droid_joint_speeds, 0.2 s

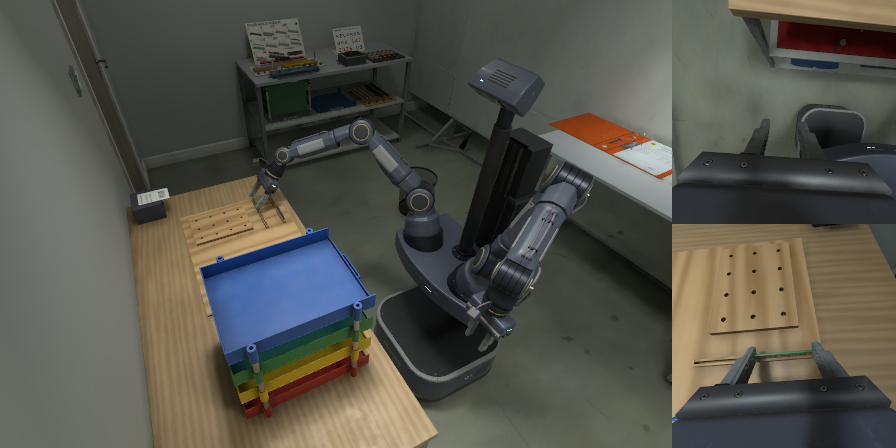R joints 38 35 8 64 5 37 -43, 625 -538 44, 64 0 -76, 0 -100 -1, 79. L joints 42 -14 14 114 -11 63 -25, 302 380 105, 14 0 -99, 0 -100 0, 40. Torso joints 310. Base. Camera 881 719 977, -34 -68 -65, -90 44 0

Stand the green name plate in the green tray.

[-0.13, -0.18, -0.07, -0.08, -0.06, 0.24, 0.16, 0.37, 0.00, 0.00, 0.00, 0.00, 0.00, 0.00, 0.00, 0.64, 0.000, 0.000, 0.000, 0.00]
